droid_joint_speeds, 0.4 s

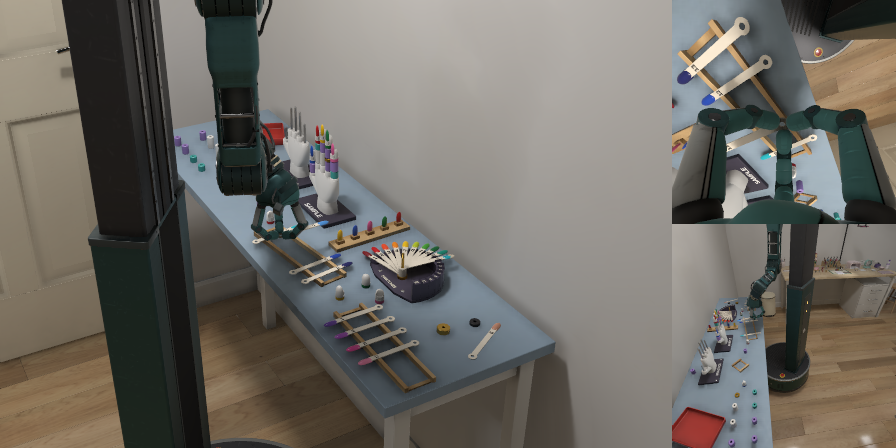R joints -102 -1 88 -36 -106 -64, 88 261 850, 1 0 -100, -95 30 -1, 11, tips 0 -14 137, 11 6 137, -13 7 138. Torso joints 837. Base. Camera 444 -1397 1870, -12 85 -50, 99 14 -1

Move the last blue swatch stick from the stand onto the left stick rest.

[-0.11, 0.13, -0.63, 0.09, 0.37, 0.34, 1.00, 0.000, 0.000, 0.000, 0.000, 0.000, 0.000, 0.000, 0.000, 0.000, 0.000, 0.000, 0.000, 0.000]
